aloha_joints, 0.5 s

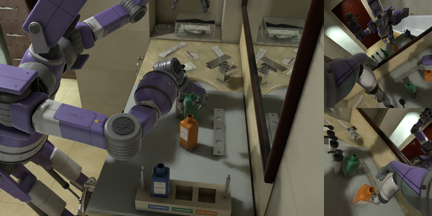R joints 110 13 -79 95 57 -73 46, 530 114 203, 0 0 -100, 81 58 0, 56, tips 15 11 125, 24 82 126, 7 83 126, -10 41 66. L joints 124 56 -38 92 73 -115 24, 493 343 486, 0 0 -100, -100 0 0, 96, tips 15 12 123, 21 -106 124, 4 -106 125, -13 -107 122. Torso joints 412. Base. Camera 570 -843 921, -12 79 -60, 99 15 0
[2.163, 0.979, -0.666, 1.604, 1.269, -2.005, 0.423, 1.00, 0.015, 0.012, 0.123, 0.021, -0.106, 0.124, 0.004, -0.106, 0.125, -0.013, -0.107, 0.122, 1.913, 0.229, -1.387, 1.651, 0.988, -1.270, 0.810, 0.58, 0.015, 0.011, 0.125, 0.024, 0.082, 0.126, 0.007, 0.083, 0.126, -0.010, 0.041, 0.066, 0.412, 0.000, 0.000, 0.000]

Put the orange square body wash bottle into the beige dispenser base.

[2.163, 0.979, -0.665, 1.603, 1.269, -2.005, 0.424, 1.00, 0.015, 0.012, 0.123, 0.021, -0.106, 0.124, 0.004, -0.106, 0.125, -0.013, -0.107, 0.122, 1.881, 0.232, -1.403, 1.653, 0.954, -1.248, 0.817, 0.48, 0.015, 0.016, 0.125, 0.024, 0.078, 0.126, 0.007, 0.077, 0.126, -0.010, 0.041, 0.066, 0.412, 0.000, 0.000, 0.000]
